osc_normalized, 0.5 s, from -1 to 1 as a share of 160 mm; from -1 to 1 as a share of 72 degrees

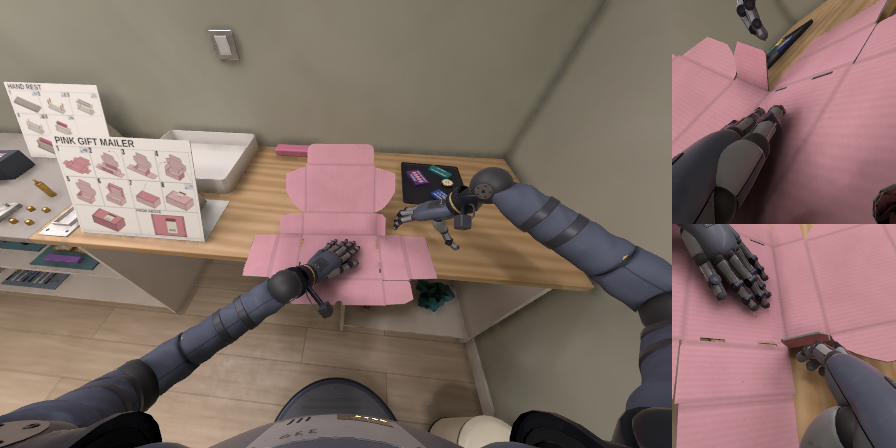R 508 -243 880, -10 -14 -99, 58 80 -17, 96, tips 15 -34 108, 21 128 109, 4 128 111, -13 129 106, -30 123 86. L 468 -1 756, 26 -20 -94, -71 62 -33, 31, tips 56 -104 74, 29 -146 94, 4 -153 101, -18 -144 99, -40 -123 85. Base. Head 0 49. Camera 126 0 1374, 66 0 -75, 0 -100 0

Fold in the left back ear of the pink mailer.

[0.000, 0.099, 0.167, 0.022, -0.007, 0.048, -1.00, -0.001, 0.040, 0.022, 0.000, -0.102, 0.064, 0.000, -0.103, 0.059, 0.000, -0.097, 0.058, 0.000, -0.091, 0.073, -0.013, 0.101, 0.287, -0.002, 0.003, -0.012, 0.57, 0.000, 0.000, 0.000, -0.014, 0.009, 0.025, 0.004, 0.008, 0.000, -0.008, -0.039, -0.041, 0.000, 0.000, 0.000, 0.000, 0.000, 0.000, 0.000, 0.000]
